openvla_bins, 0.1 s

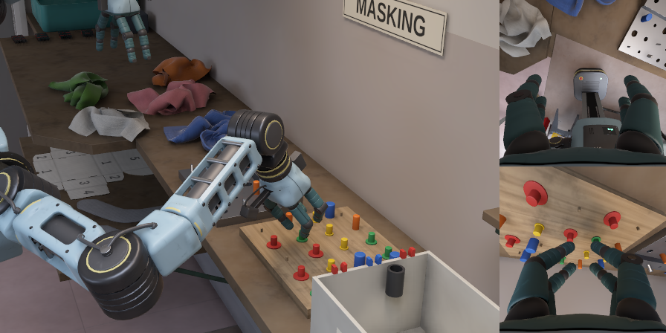R 91 92 1254, 37 66 66, -67 -30 68, 21, tips 19 -18 131, 19 19 131, -19 18 131, -19 -18 131. L -278 -256 1583, 0 92 40, 67 30 -68, 112, tips 19 66 131, 19 -66 131, -19 -66 131, -19 66 131. Base. Camera 667, 0 -92 -40

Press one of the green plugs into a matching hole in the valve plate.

132 135 112 128 136 131 49 128 128 128 128 128 128 128 128 128 128 128 128 128 128 128 128 128 128 255 128 128 128 128 128 128 128 128 128 128 128 128 128 128 128
